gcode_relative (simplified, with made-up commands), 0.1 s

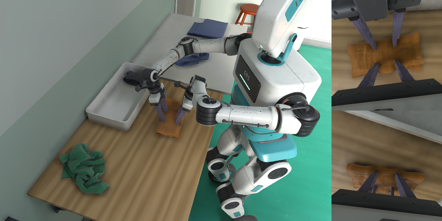R 432 -203 800, -27 11 -96, -37 -93 0, 63. L 361 -173 800, 27 -11 -96, -38 -93 0, 60. Base. Camera 623 746 1788, -15 -70 -70, -98 18 3

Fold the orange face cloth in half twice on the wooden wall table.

T1 G91 G1 X0.0 Y0.0 Z0.0 A-0.1 B-0.1 C0.0 S55.6
T2 G91 G1 X-0.2 Y1.0 Z-0.4 A-0.3 B-0.2 C0.0 S55.3
